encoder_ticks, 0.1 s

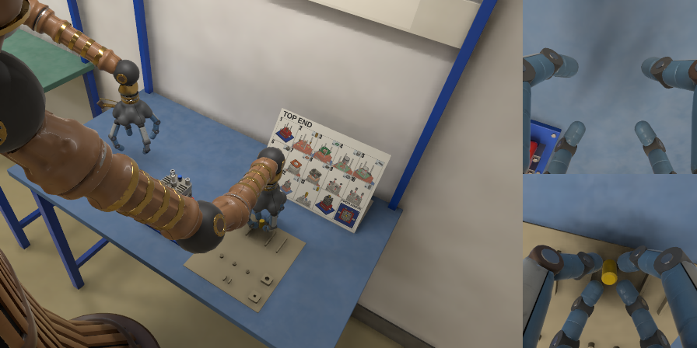R joints 20 33 -60 58 29 -77 130, 696 -115 30, 0 0 -100, -19 -98 0, 31, tips 0 -25 178, 25 0 179, 0 25 179, -26 0 179. L joints 73 70 -129 103 57 -60 -43, 499 396 115, 0 0 -100, -1 100 0, 101, tips 0 60 179, 61 0 179, 0 -60 179, -60 0 179. Torso joints 692. Base. Camera 73 -745 1108, 49 52 -69, 78 -62 9
2272,2422,1360,2707,2379,1173,3528,31,0,-25,178,25,0,179,0,25,179,-26,0,179,2875,2841,577,3220,2696,1365,1563,101,0,60,179,61,0,179,0,-60,179,-60,0,179,692,0,0,2048

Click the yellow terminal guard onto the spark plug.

2273,2421,1360,2709,2378,1172,3528,25,0,-22,178,21,0,179,0,21,179,-22,0,179,2875,2841,577,3220,2696,1365,1563,101,0,60,179,62,0,179,0,-60,179,-60,0,179,692,0,0,2048
